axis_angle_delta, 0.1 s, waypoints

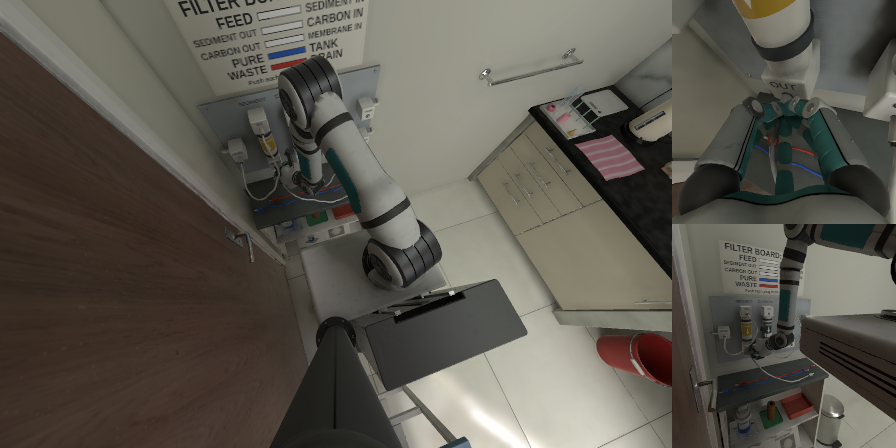R 615 222 180, 75 43 -51, -27 -50 -82, 6, tips 0 -10 145, 10 -4 146, 6 8 146, -6 12 146, -14 -5 147. Base. Camera -7 170 1013, 34 -12 -93, -31 -95 0

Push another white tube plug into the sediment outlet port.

position: 1.2 -0.1 0.3; rotation: -0.38 0.33 0.86 0.1; gripper: 0.0; thumb: 0.0 0.3 -0.2; index: -0.6 0.2 -0.4; middle: -0.4 -0.5 -0.4; ring: 0.3 -0.8 -0.4; little: 0.9 0.3 -0.4
base: 0.0 0.0 0.0
